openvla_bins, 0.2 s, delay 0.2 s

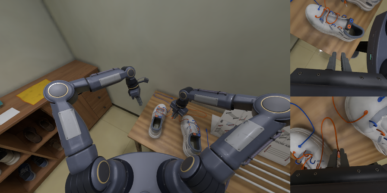R 212 148 714, -14 74 66, 59 60 -54, 8. L -31 44 661, 30 81 50, 0 52 -85, 13. Base. Head 0 49. Camera 1538, 0 -66 -75

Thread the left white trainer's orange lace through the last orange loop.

120 124 116 127 148 146 0 128 128 128 128 128 128 29 128 128 128 128 128
